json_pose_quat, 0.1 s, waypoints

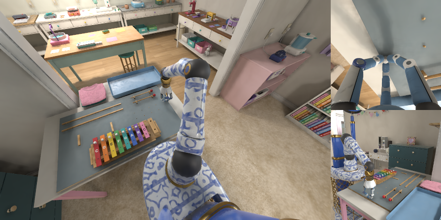R 557 -172 32, 0 0 -100, 77 64 0, 9, tips 0 -14 146, 10 5 147, -11 6 146. Base. Camera 6 117 720, 53 -27 -80, -46 -89 0
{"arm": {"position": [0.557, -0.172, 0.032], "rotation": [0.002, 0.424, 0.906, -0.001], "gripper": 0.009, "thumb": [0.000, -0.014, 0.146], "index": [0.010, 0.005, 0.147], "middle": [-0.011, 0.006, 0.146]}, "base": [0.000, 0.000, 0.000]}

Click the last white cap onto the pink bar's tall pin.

{"arm": {"position": [0.557, -0.171, 0.043], "rotation": [0.001, 0.422, 0.907, 0.002], "gripper": 0.000, "thumb": [0.000, 0.000, 0.139], "index": [-0.008, -0.004, 0.135], "middle": [0.006, -0.004, 0.135]}, "base": [0.000, -0.001, 0.000]}
